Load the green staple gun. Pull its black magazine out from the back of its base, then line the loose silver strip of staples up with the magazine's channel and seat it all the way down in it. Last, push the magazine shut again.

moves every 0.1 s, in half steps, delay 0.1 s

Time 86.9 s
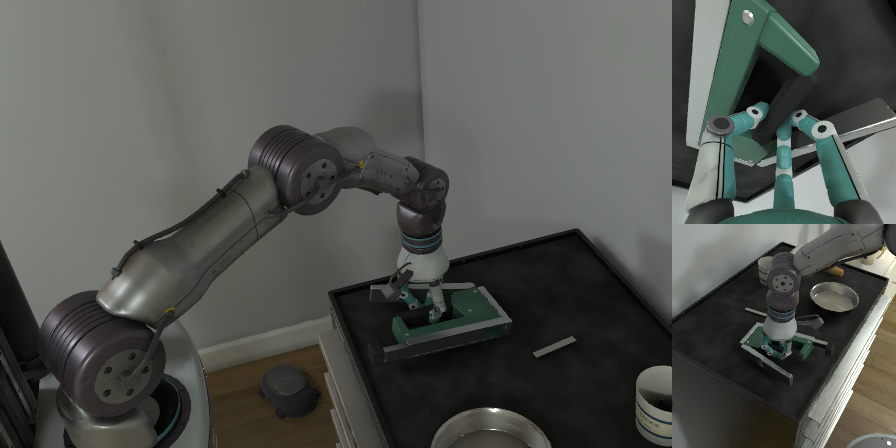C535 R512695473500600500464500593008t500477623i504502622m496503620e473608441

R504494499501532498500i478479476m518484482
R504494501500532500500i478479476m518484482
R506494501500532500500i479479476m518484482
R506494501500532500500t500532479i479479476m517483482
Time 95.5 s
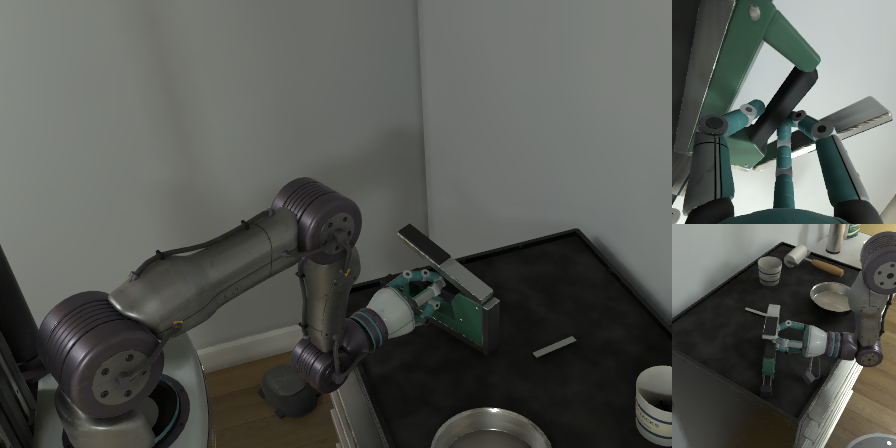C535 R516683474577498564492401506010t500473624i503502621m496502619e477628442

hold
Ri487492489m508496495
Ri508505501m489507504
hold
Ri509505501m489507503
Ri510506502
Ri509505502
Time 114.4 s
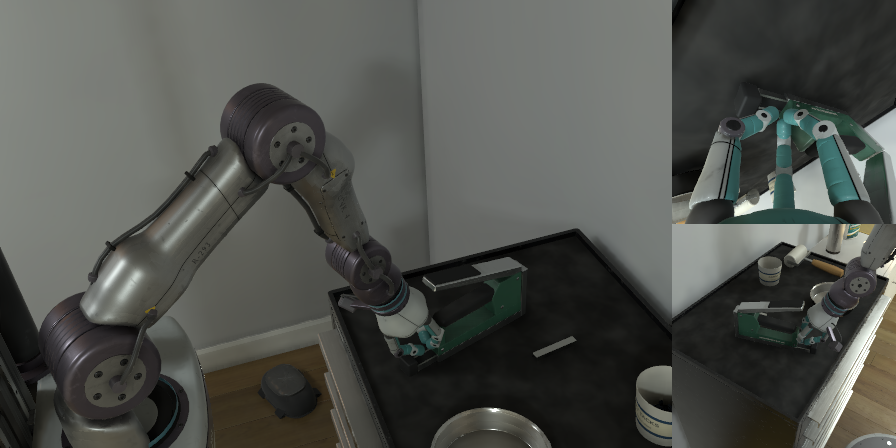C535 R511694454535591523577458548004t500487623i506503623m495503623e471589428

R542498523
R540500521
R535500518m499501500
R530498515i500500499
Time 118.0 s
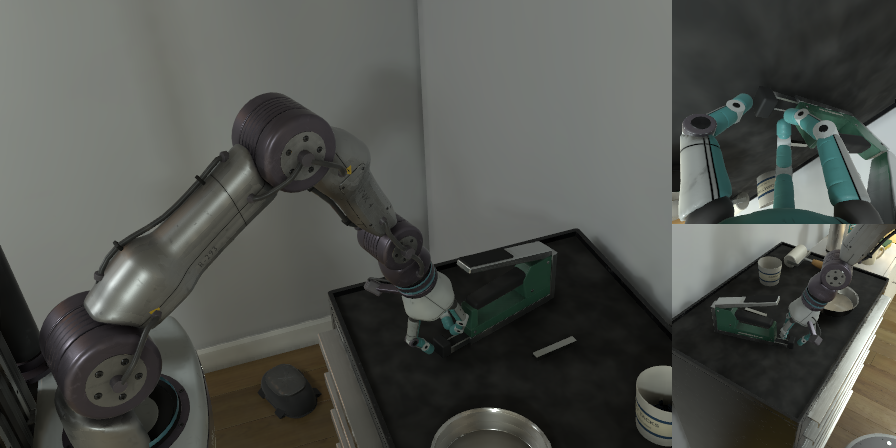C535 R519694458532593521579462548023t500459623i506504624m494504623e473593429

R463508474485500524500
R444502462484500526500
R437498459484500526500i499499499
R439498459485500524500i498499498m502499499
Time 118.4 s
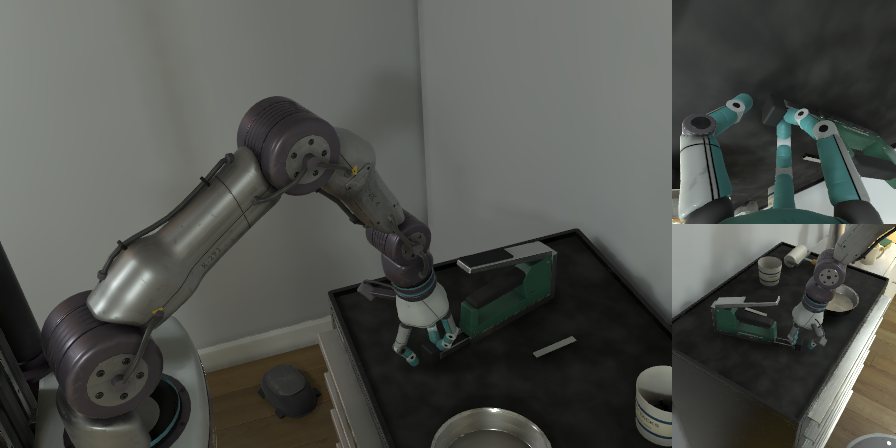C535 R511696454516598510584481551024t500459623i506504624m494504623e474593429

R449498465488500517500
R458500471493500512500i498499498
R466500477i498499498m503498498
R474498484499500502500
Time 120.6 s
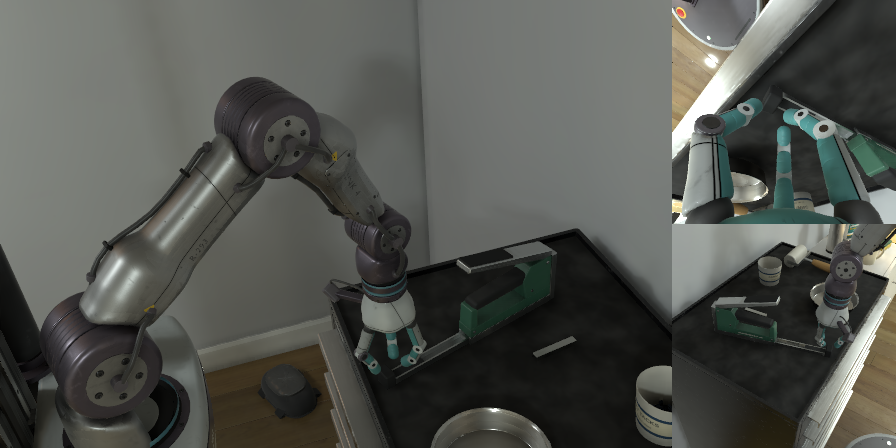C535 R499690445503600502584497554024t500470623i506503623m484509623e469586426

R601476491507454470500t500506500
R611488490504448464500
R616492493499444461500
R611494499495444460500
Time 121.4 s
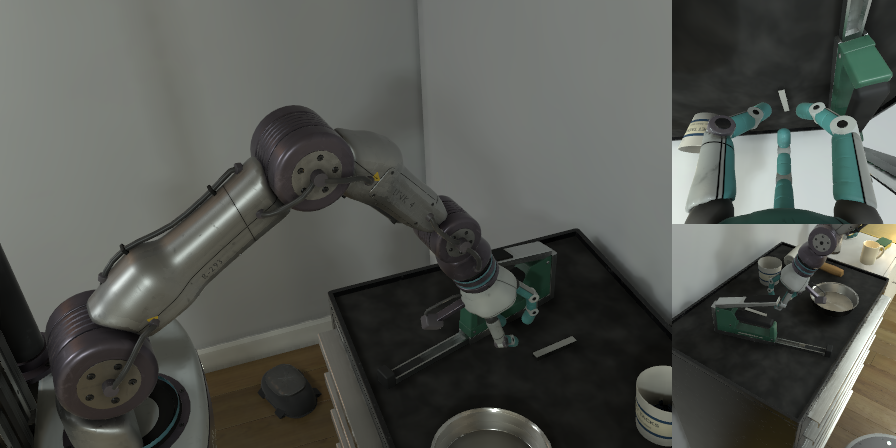C535 R542683447541589518518472594029t500478623i518511623m482510623e479594420

R531520509498488490500
R515518503
R504508499
hold
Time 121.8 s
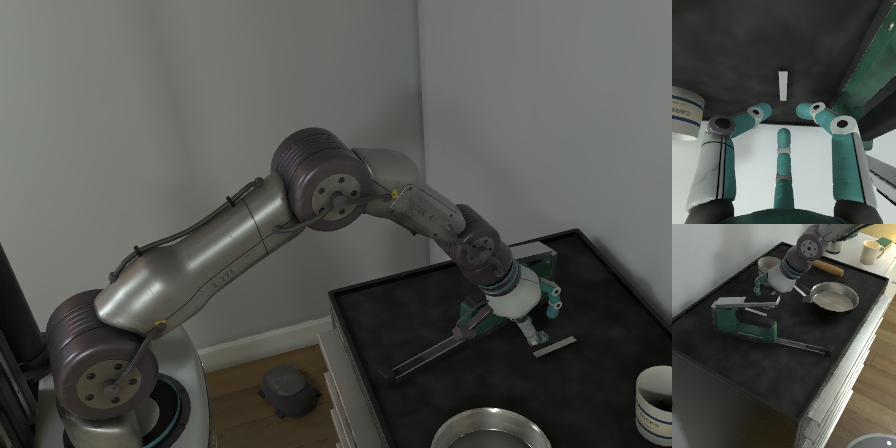C535 R550687450547586520505475597029t500478623i518511623m482510623e482601421

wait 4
R499498496
hold
hold
R506520499
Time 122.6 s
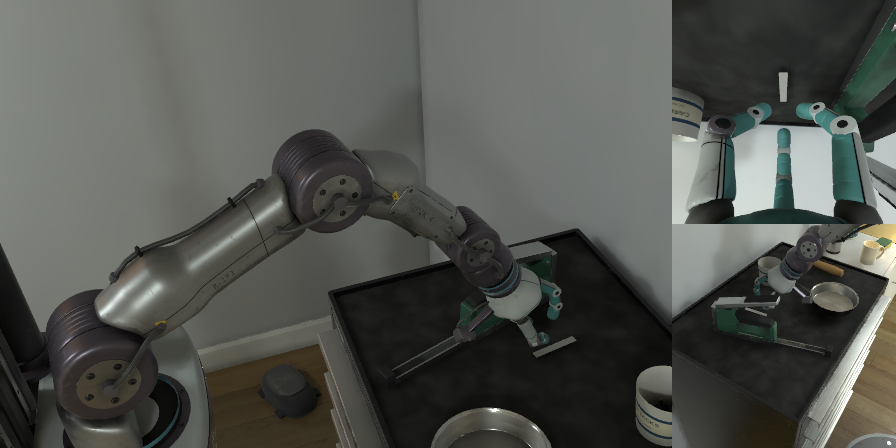C535 R550687450547586520505475597029t500478623i518511623m482510623e482601421

R510542500
R510548500
R506540499
R500532498
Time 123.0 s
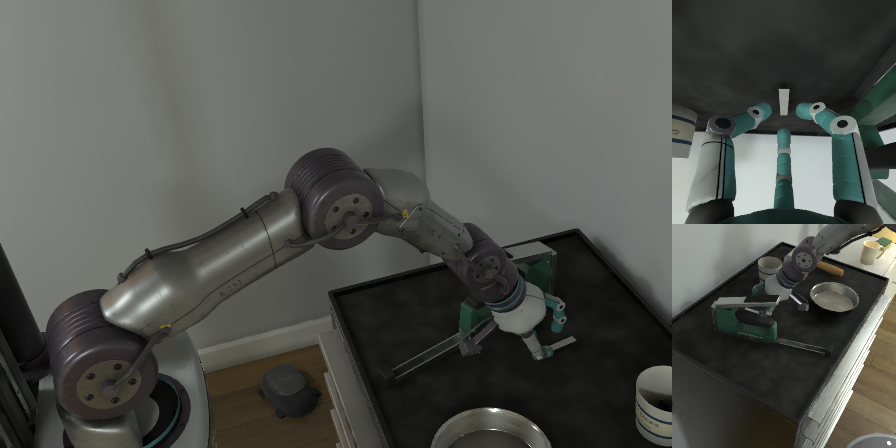C535 R552696451547586520505475597029t500478623i518511623m482510623e485609422

R497524497
R497512497
R499504496
hold
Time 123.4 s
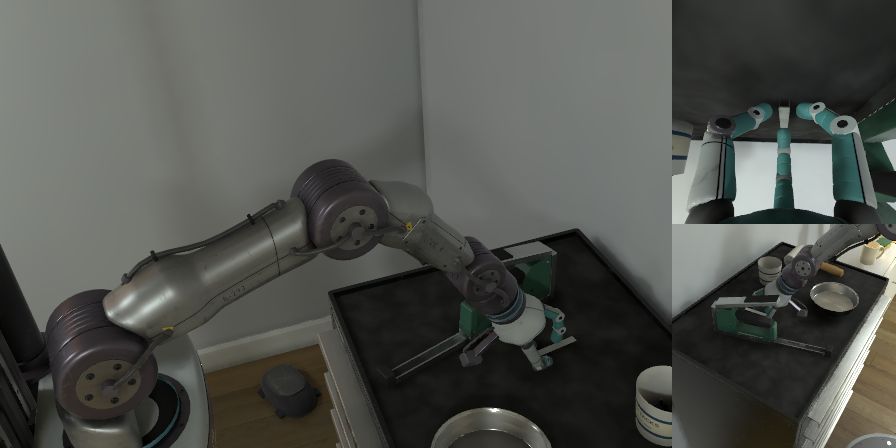C535 R552699451547586520505475597028t500479623i518511623m482510623e486611423

hold
Rt500503500i497498500m504498500
R500504498t500503499i496498498m505497498
Rt500507498i490494496m510494496
Rt500510496i486492493m514492493
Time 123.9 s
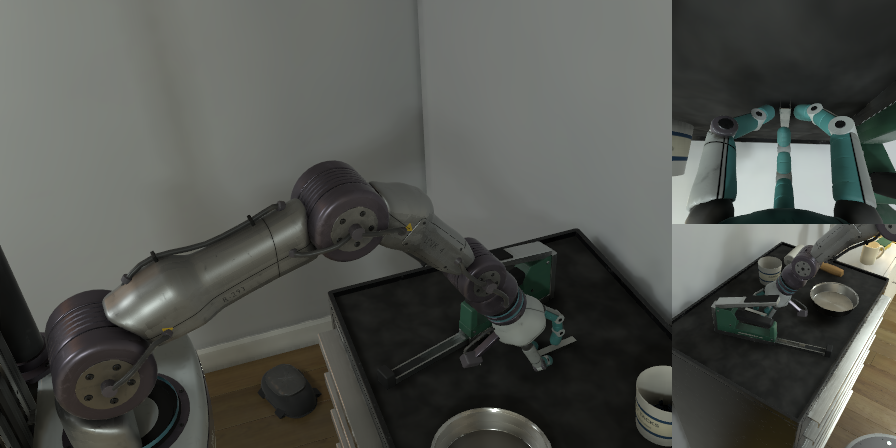C535 R552700451547586520505475597019t500484621i514508621m487508621e486612423

Ri489494495m511494495
Rt500507497i492496496m508496496
Rt500502500i500500501m498501502
Rt500498502i503502503m493504505
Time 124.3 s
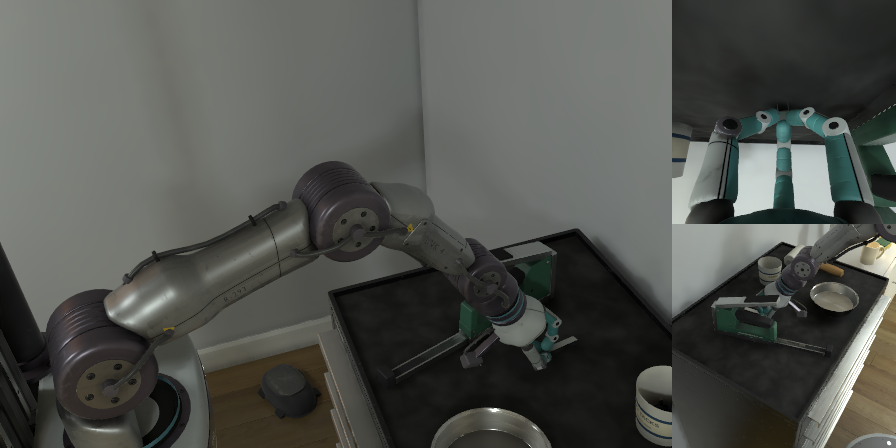C535 R552700451547586520505475597003t500488620i509505619m497502617e486612423

Rt500503502i503502500m493504504
Rt500503501m495503502
Rt500503502i503502500m496502501
Rt500503501i503502499m496503501
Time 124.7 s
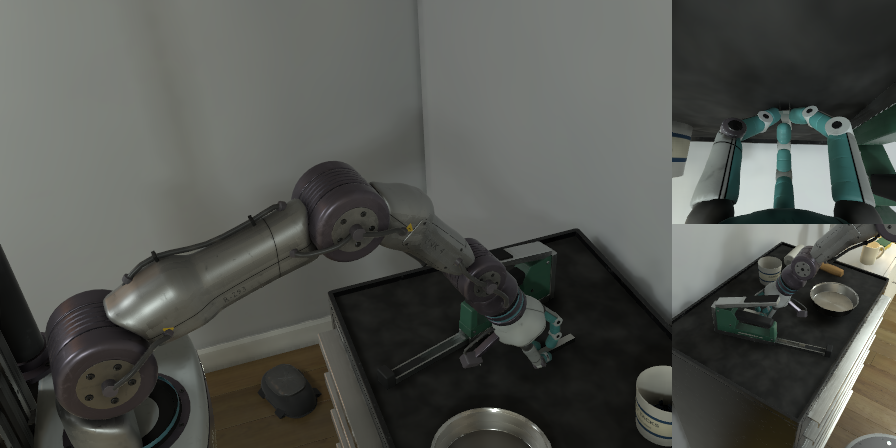C535 R552700451547586520505475597011t500490623i512507620m489506621e486612423

Rt500503501i503502499m495503501
Rt500504501i503502499m495503501
Ri500500499m495503501
Rt500502500i497498499m495503501
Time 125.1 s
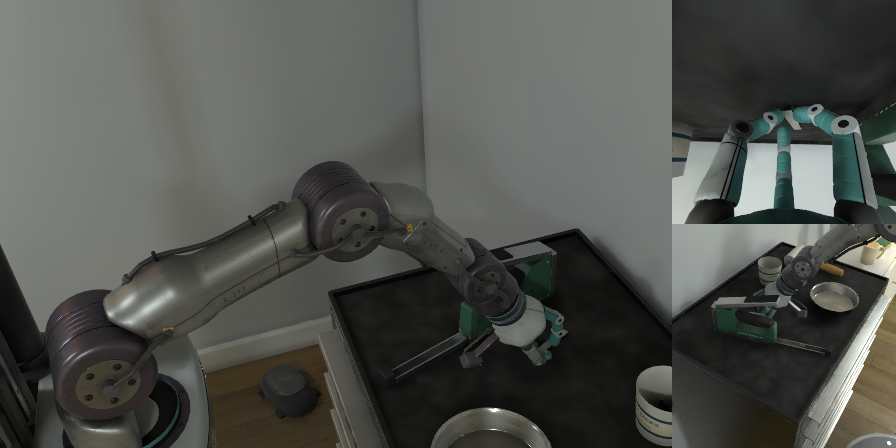C535 R552700451547586520505475597015t500494624i515509619m484509622e486612423

Rt500500499i495497499m495503501
Rt500496500m495503501
Rt500496500i496498500m495503501
Rt500497499i496498500m495503500
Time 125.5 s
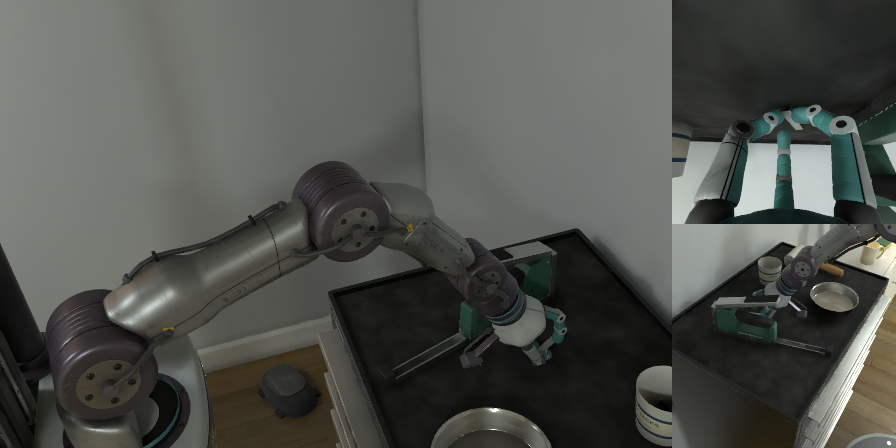C535 R552700451547586520505475597018t500492623i513508619m479512623e486612423

Rt500497499i496498499m496503500
Rt500498499i496498499
Rt500500499i496498498
R499496496t500502500i498499498
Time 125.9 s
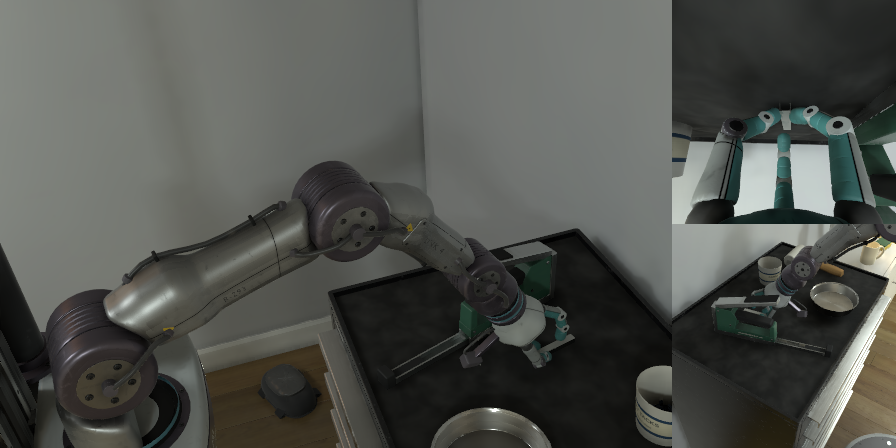C535 R552700451547586520505475597022t500489622i511506619m475515623e486612423

R499488496t500505500i500500499
R499482496i502501499
R498482499t500505499i503502499
R498488499t500505500i502501499
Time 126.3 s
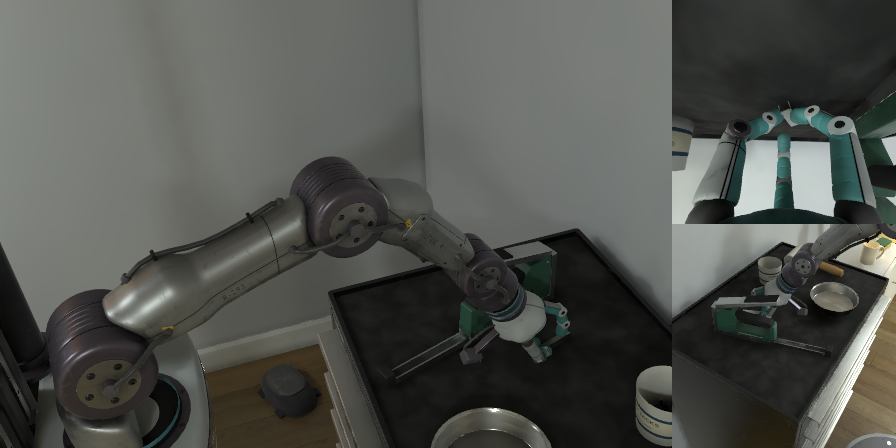C535 R552697451547586520505475597021t500493623i513507619m474515623e486610423

hold
R499496496t500496501i497498501
Rt500496500i497498501
Rt500497499
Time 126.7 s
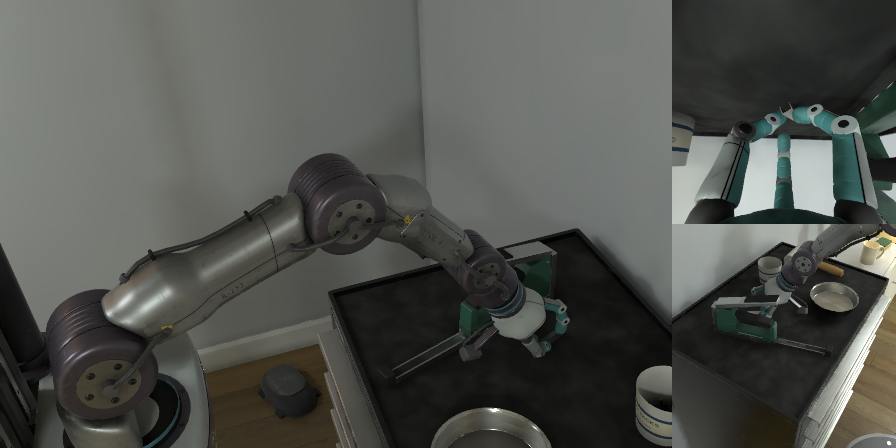C535 R552696451547586520505475597021t500493623i513508619m474515623e485609423

R495502495t500498500
R486506491t500499500
R474508486i499500499
R462504480t500501500i500500499
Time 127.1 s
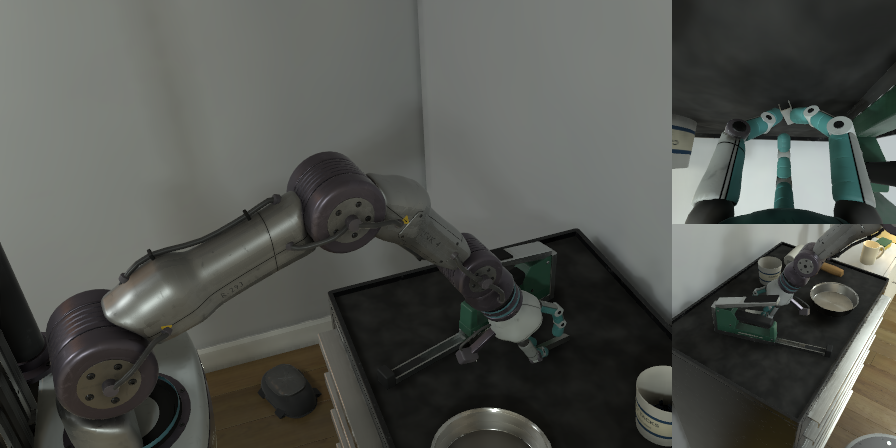C535 R550697450547586520505475597022t500491623i512507619m474515623e485609422

R456502478t500501500
R454500478
R454498478500500500500t500502500
R453498476
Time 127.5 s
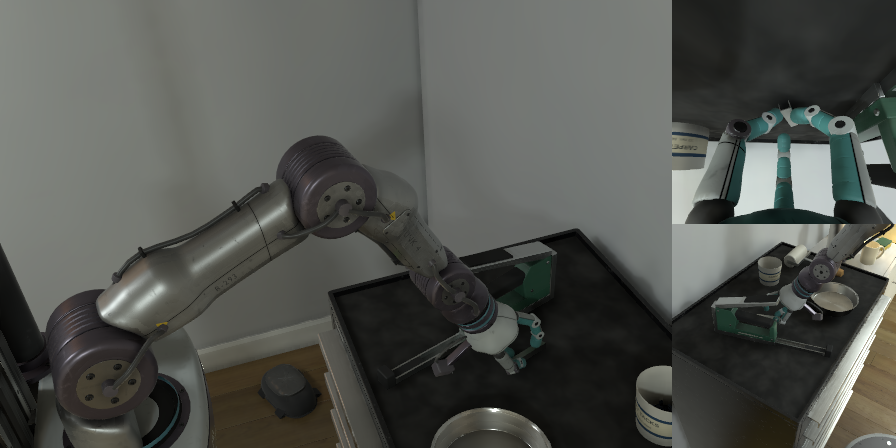C535 R540698446547586520505474597021t500492623i513507619m474515623e483602421

R456500478
R460502481i499499500
R470504485t500499500i498499499
R481506490t500498500i497498499
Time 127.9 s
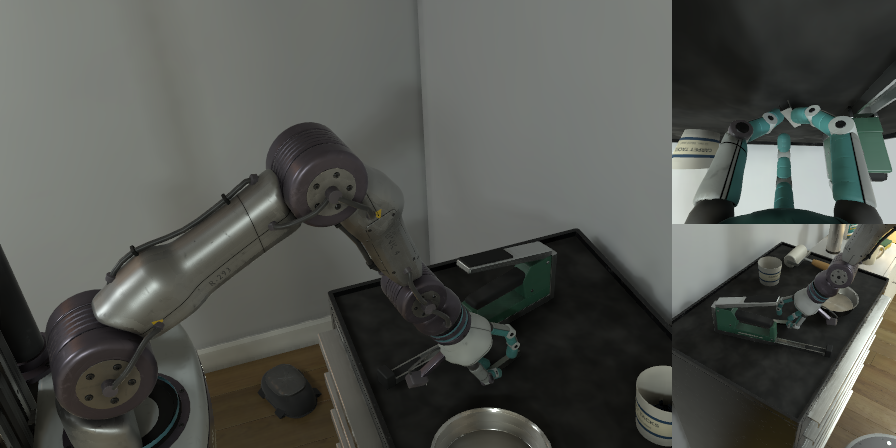C535 R532698442547586520505475597021t500493623i513507619m474515623e481598421

R490506494t500497500
Rt500497500i497498499
R499500496
hold
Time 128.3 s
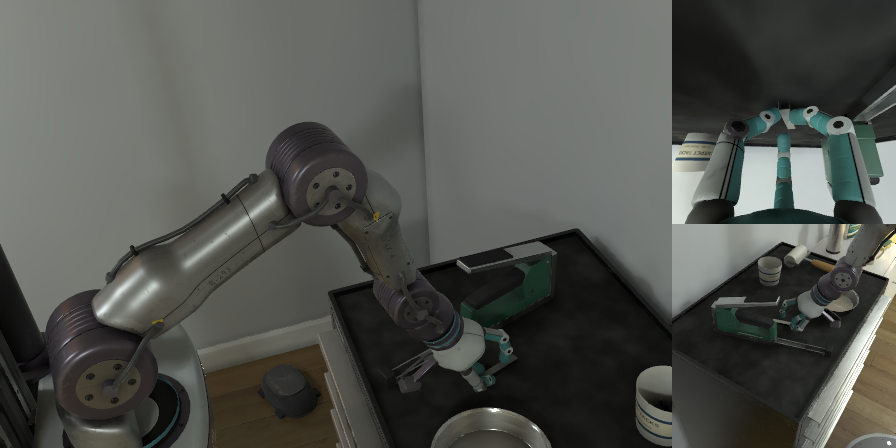C535 R530700442547586520505475597022t500489624i511506618m474515623e481598421

Rt500501500i501501500m501499500
Rt500496499i503502499m502499500
hold
Ri503502499
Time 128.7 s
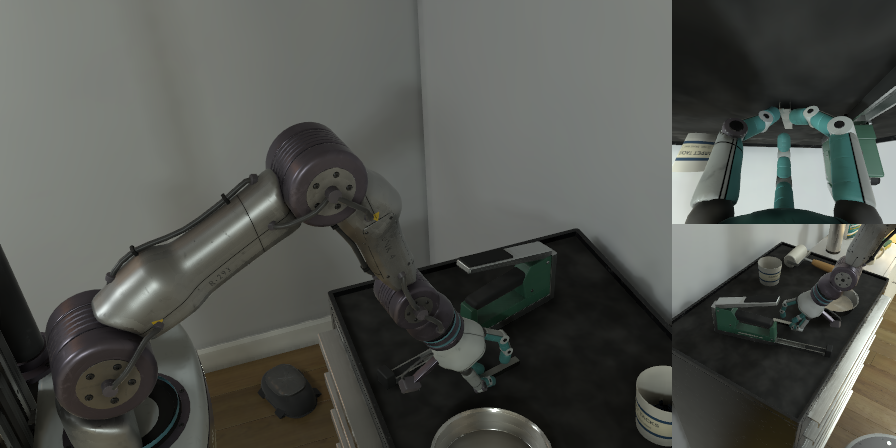C535 R530700441547586520505475597023t500487623i512507618m476514623e481598421

Rt500495500i506503502
Rt500493501
Rt500493501i503502502
Rt500493501
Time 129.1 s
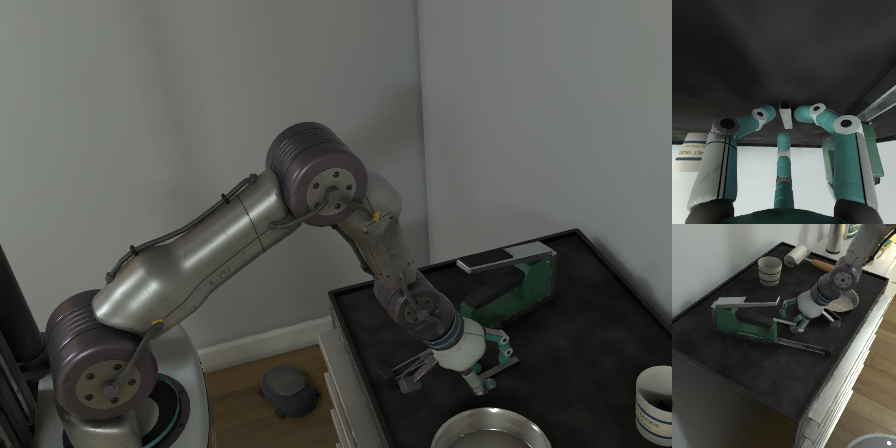C535 R530699441547586520505475597030t500482622i517510619m476514623e481598421

Rt500492501
Rt500491501
Rt500491502
hold
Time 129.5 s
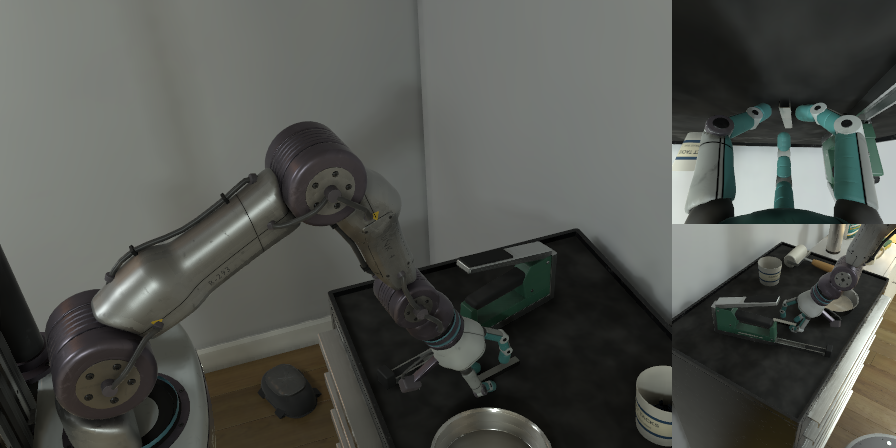C535 R530699441547586520505475597033t500478622i518510620m476514623e481598421

Rt500496503
Rt500499501i502501502m501499500
R499494496t500501500i503502503m503498499
R501500498t500501499i501501502m504498499
Rt500500499i501501501
Rt500498500i501501501m501500500
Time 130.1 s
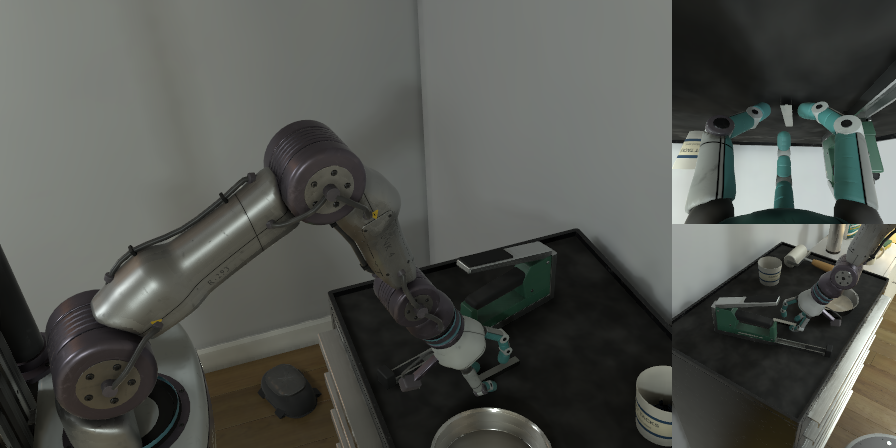C535 R530699441547586520505475597033t500478623i520512622m478512623e481598420

Rt500497501i502501501m499501501
R497498497t500497501
R497494497t500497501
R500480498t500497501
R500468498497496503500t500499500
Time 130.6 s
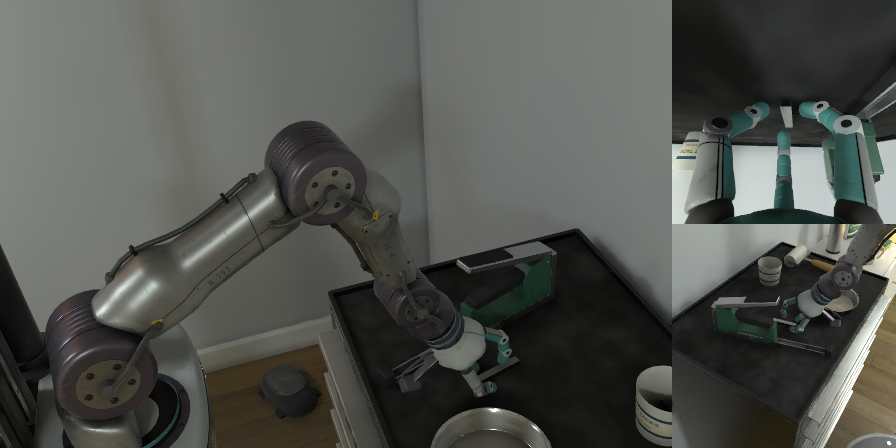C535 R530699441547586520505475597036t500476623i521512623m478512623e481598420

R500464500488486509500
R499468502479474517500
R499476502471462525500
R501482504470456530500
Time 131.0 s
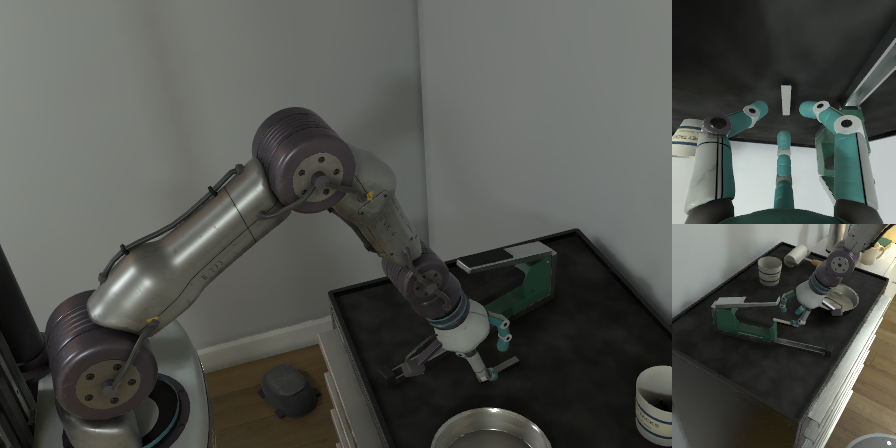C535 R530692442539590517497483599037t500475623i522512623m478512623e478593420

R501484504472456531500
R499486502476460530500
R498488500482466527500
R498492500487472522500
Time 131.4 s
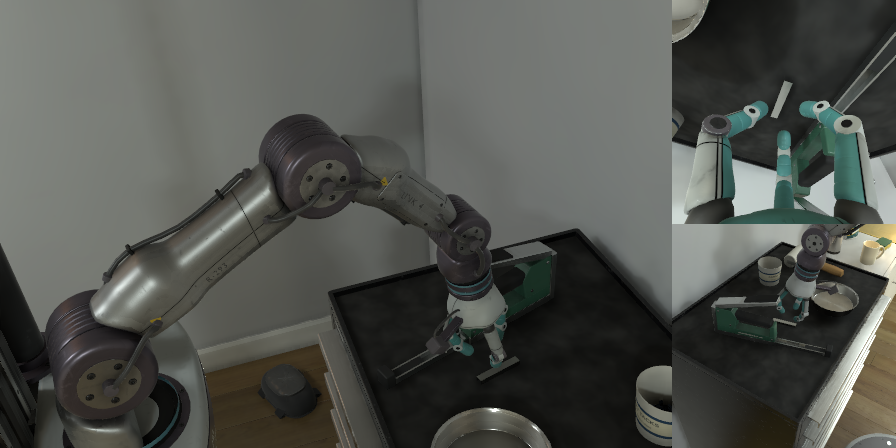C535 R530688443511599505464500593037t500475623i522513623m478512623e481599422

R498494500492480516500
R498496499496488509500
R498498499499494504500
hold
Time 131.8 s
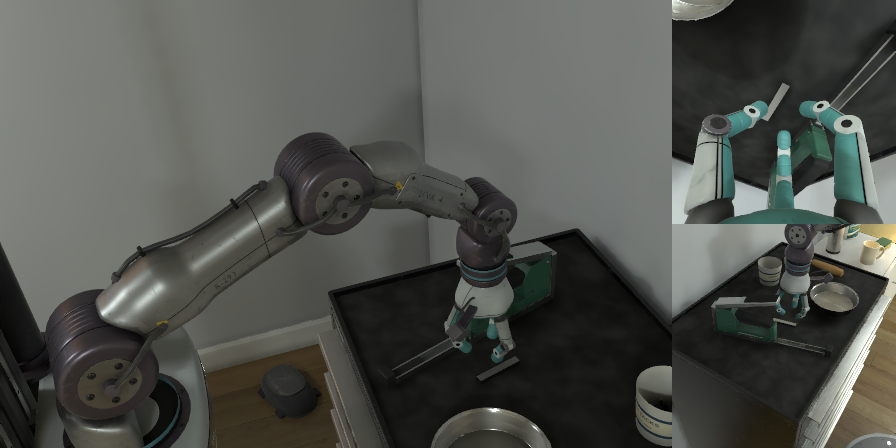C535 R529687443501600500452500588037t500475623i522513623m478512623e483603423

R499498496
hold
R499506496
R500528498
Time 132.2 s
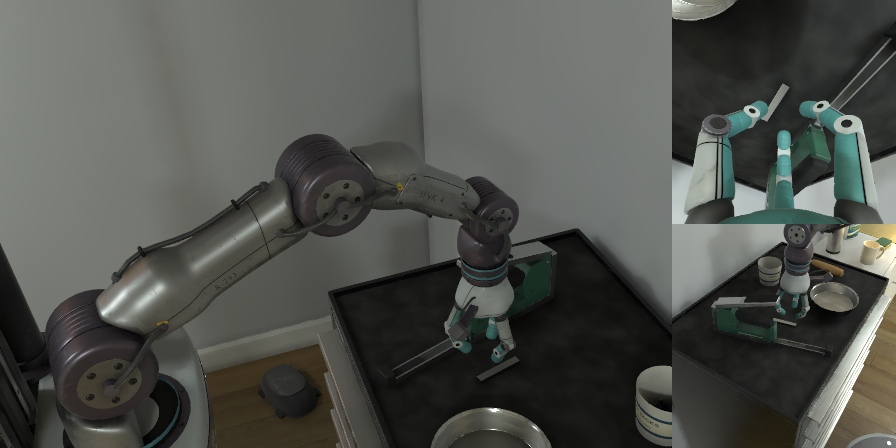C535 R529687443500600500451500587037t500475623i522513623m478513623e483603423

R500544498
R499548496
R499544496
R499532496500500500500
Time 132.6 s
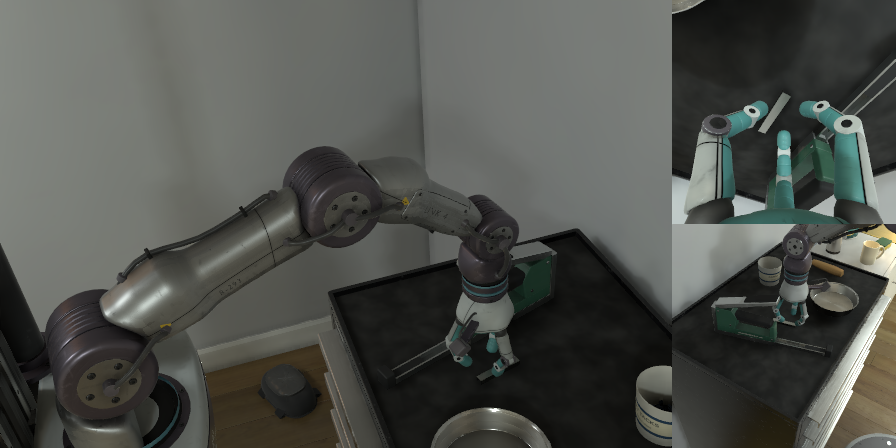C535 R530697443500600500451500587037t500475623i522512623m478513623e485610423

R500520498
R498510499
hold
hold
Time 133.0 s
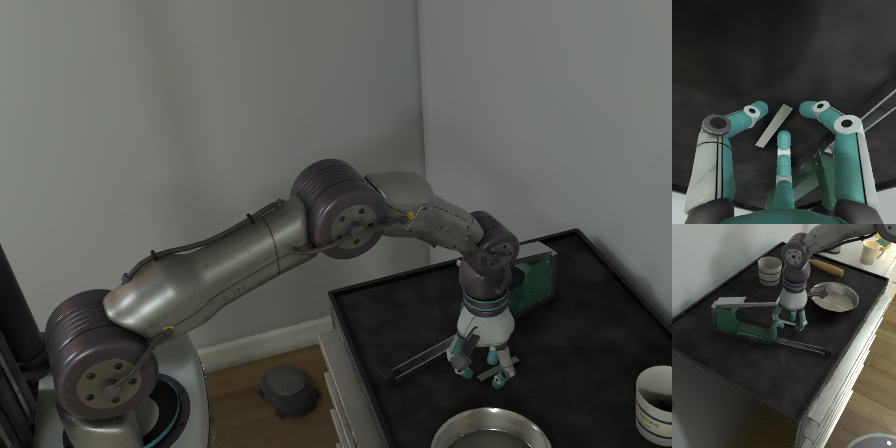C535 R530700443500600500451500587036t500475623i521512623m479512623e485612424

Rt500505500i497498500m504498500
hold
Rt500505500
Rt500505500i497498500m504498500
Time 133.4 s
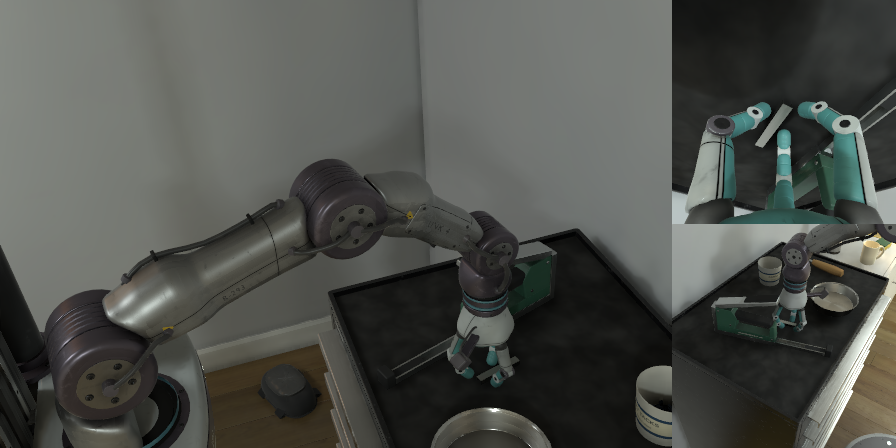C535 R530700443500600500451500587031t500478623i520511623m480511623e485612424

Rt500505500i497498500m504498500
Rt500505500i497498500m504498500
Rt500505500i497498500m504498500
Rt500505500i497498500m504498500
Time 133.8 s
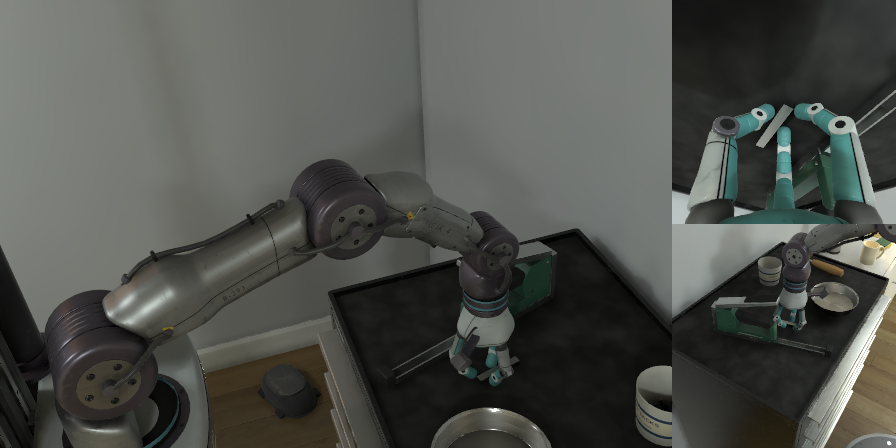C535 R530700443500600500452500587023t500482623i516509623m484509623e485612424

Rt500505500i497498500m504498500
Rt500506500i496498500m504498500
Rt500506500m504497500
R498504499t500501499i496498500m501500500
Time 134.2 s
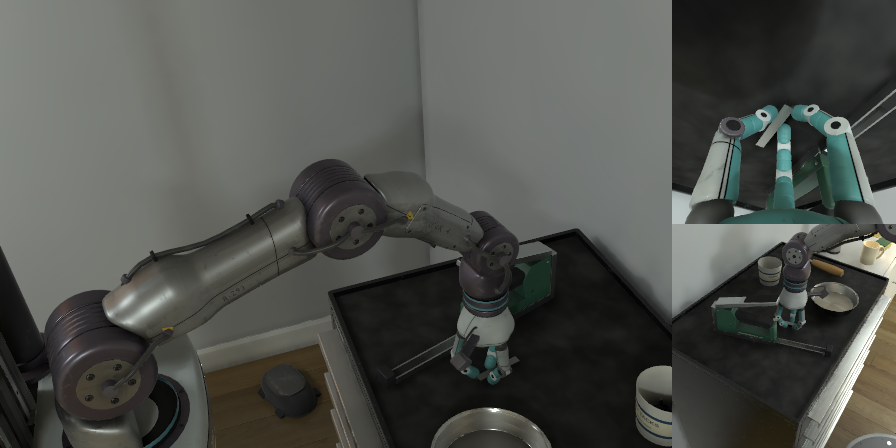C535 R530700443500600500452500587015t500486624i513508623m488507624e485612424

Ri495497500
hold
Ri495497500
Rt500504499i498499499m504498499
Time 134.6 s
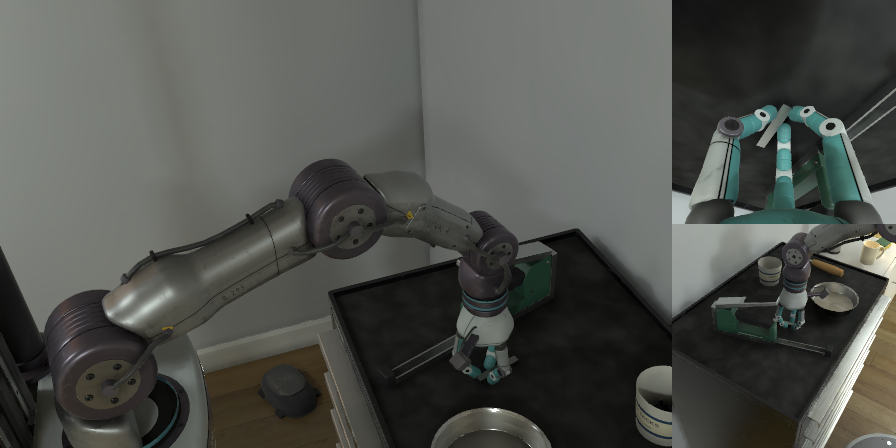C535 R530700443500600500451500587014t500485624i511506624m488507623e485612424

Rt500507497i494497496m508495496
Rt500508497
Ri494496496
hold
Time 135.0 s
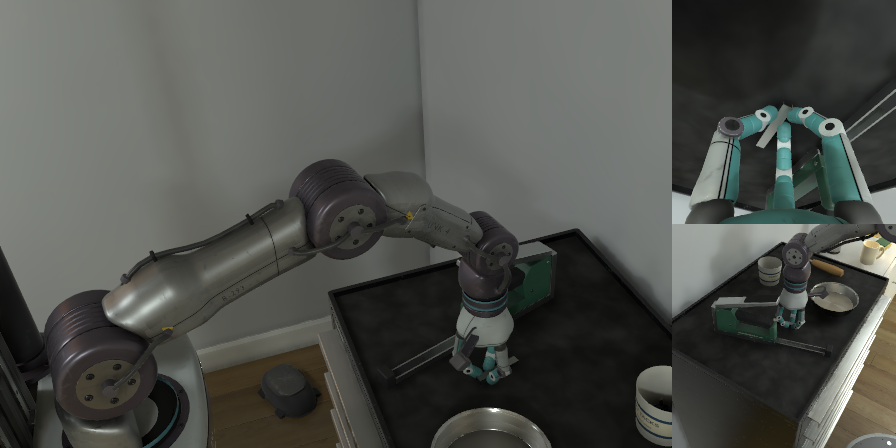C535 R530700443500600500452500587010t500486623i509505622m491505622e485612424

hold
R500480498
R493458497
R469444499499502502500i496497498m504496498
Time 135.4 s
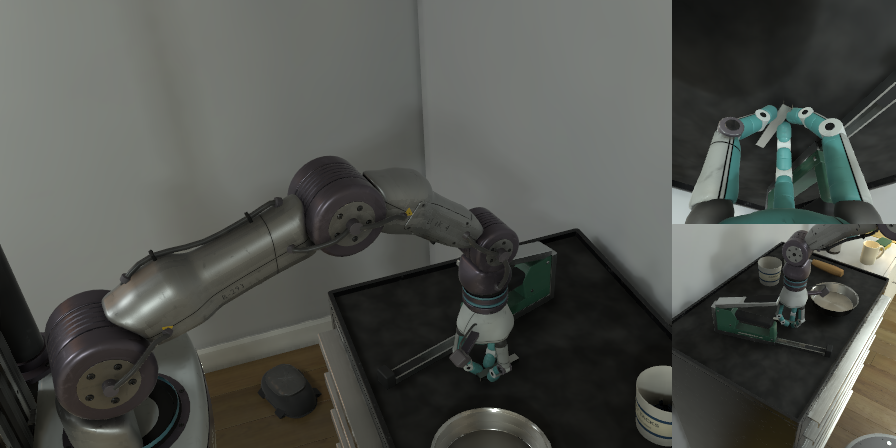C535 R530698443500600500452500587010t500485624i509505622m491505622e485611424

R441442502499502504500i496497498m503496498
R417462515497500505500i497496498m503496498
R409486534496498507500i497496498m503496498
R431504545496494507500i497496498m503496498
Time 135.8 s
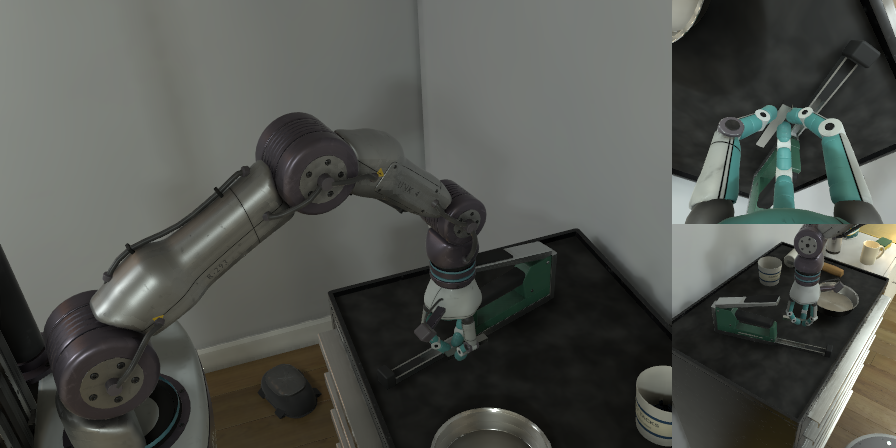C535 R516688446497600499452500588010t500485624i509505622m491505622e479597425

R460514548497494505500t500508496i497496498m503496498
R490520535499496502500i497496498m503496498
R508520517i497496498m502496498
R511512504i498496498m502496498
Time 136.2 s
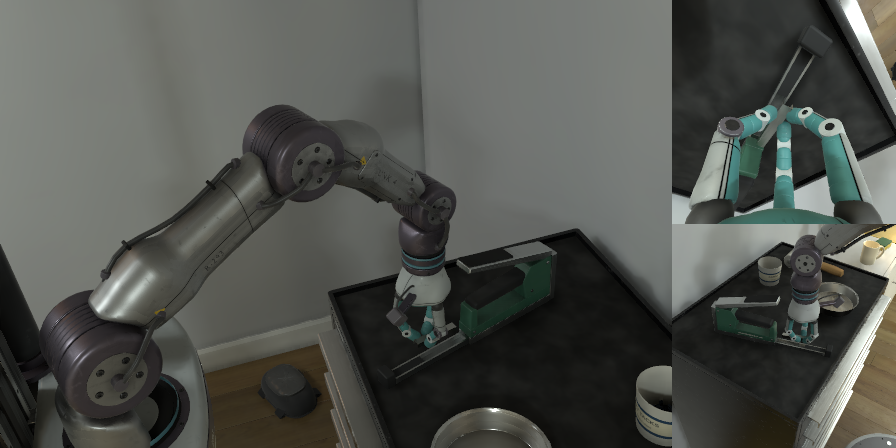C535 R509692455494600496449501586010t500485623i509505622m491505622e475598432

Ri498496498m502495498
Ri498495498m502495498
Ri498495499m502495499
Rt500508496i498495499m502495498
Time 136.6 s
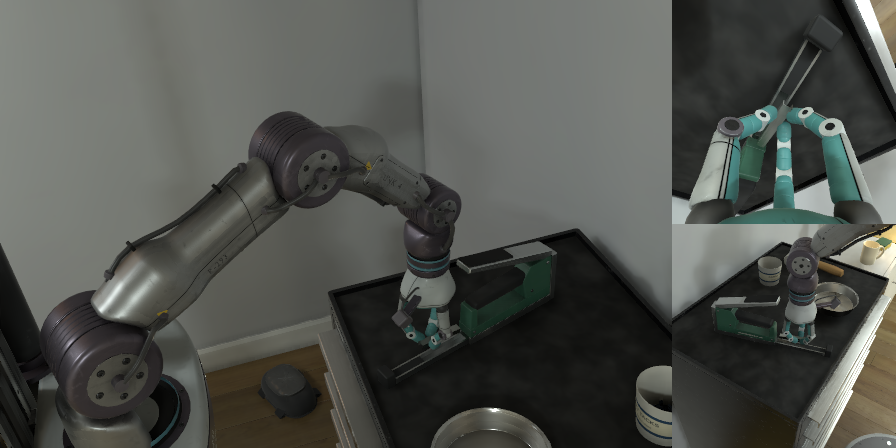C535 R510693455495600496449501586010t500485623i509505622m491505622e476600432

Ri498495498m502495498
Ri498495498m502495498
R498498500i498495498m502495498
Ri498495499m502495499
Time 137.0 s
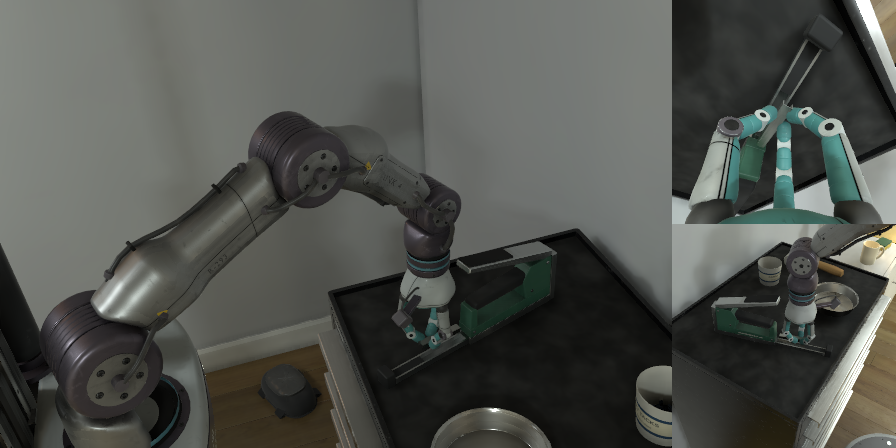C535 R510693456495600496449501586010t500485623i509505622m491505622e476600432

Ri498495498m502495498
Ri498495498m502495498
Ri498495498m502495498
R501502496i498495498m502495498
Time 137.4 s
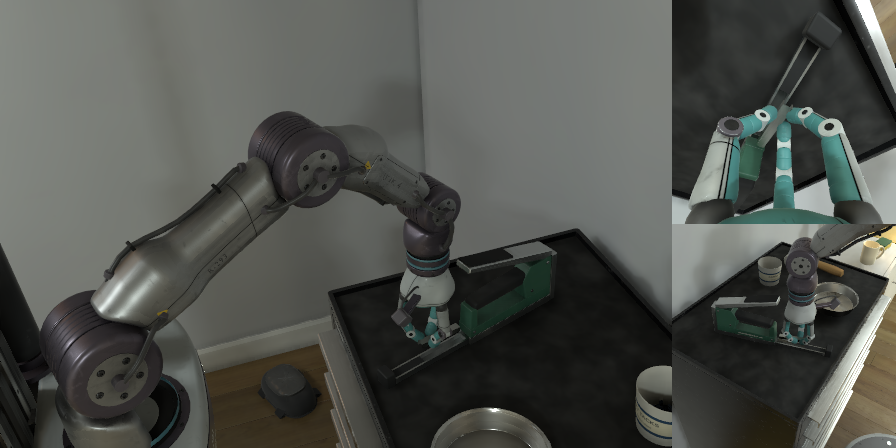C535 R510693456495600496449501586010t500485623i509505622m491505622e476600432

R505510495i498495498m502495498
R505514497t500509496i498495498m502495498
R501514498i498495498m501495498
R500514498i498495498m501495498
